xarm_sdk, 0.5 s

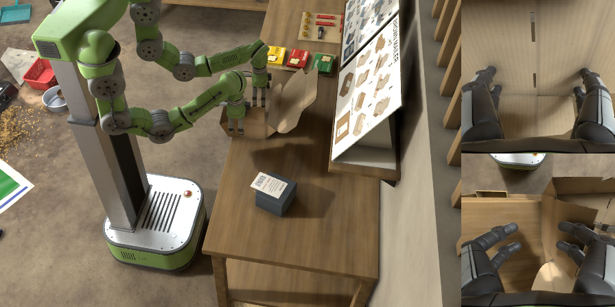R 447 40 920, 2 18 -98, -6 98 18, 60, tips 18 -38 138, 18 38 138, -18 39 139, -18 -38 139. L 491 311 815, 7 0 -100, -3 100 0, 126, tips 18 75 146, 18 -76 145, -18 -74 147, -18 74 146. Base. Camera 740 -1252 2286, -16 63 -76, 98 21 -4
right.set_servo_cartesian([446.8, 39.5, 919.6, 169.7, 1.9, -176.8])
right.set_gripper_position(405)
right.move_thumb(18.4, -38.0, 138.4)
right.move_index(18.4, 38.1, 138.3)
right.move_middle(-18.4, 38.7, 139.4)
right.move_ring(-18.4, -37.8, 138.8)
left.set_servo_cartesian([491.2, 311.5, 814.6, -179.9, 4.0, -178.5])
left.set_gripper_position(850)
left.move_thumb(18.4, 75.0, 145.9)
left.move_index(18.4, -75.5, 145.3)
left.move_middle(-18.4, -74.2, 146.5)
left.move_ring(-18.4, 74.3, 146.3)
base.move(0.0, 0.0, 0.0)

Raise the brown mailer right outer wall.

right.set_servo_cartesian([515.0, -33.2, 899.5, 169.8, 1.8, -175.8])
right.move_thumb(18.4, -38.2, 138.8)
right.move_index(18.4, 38.4, 138.2)
right.move_middle(-18.4, 38.2, 138.4)
right.move_ring(-18.4, -38.1, 138.8)
left.set_servo_cartesian([487.8, 311.5, 802.7, -179.9, 4.0, -179.3])
left.set_gripper_position(805)
left.move_thumb(17.9, 72.7, 147.5)
left.move_index(18.4, -64.8, 149.5)
left.move_middle(-18.4, -74.0, 146.7)
left.move_ring(-18.4, 74.1, 146.4)
base.move(0.1, 0.1, 0.0)
